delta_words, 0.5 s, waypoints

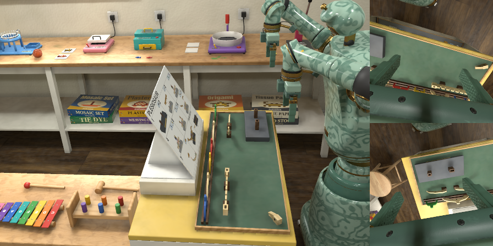R 327 605 1582, 0 100 0, -6 0 -100, 110. L 328 664 1233, 0 100 0, -6 0 -100, 110. Base. Camera 927, -3 49 87, 100 5 0

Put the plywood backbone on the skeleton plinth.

R near 1 tipaway 0 L near 1 tipaway 0 B524499466
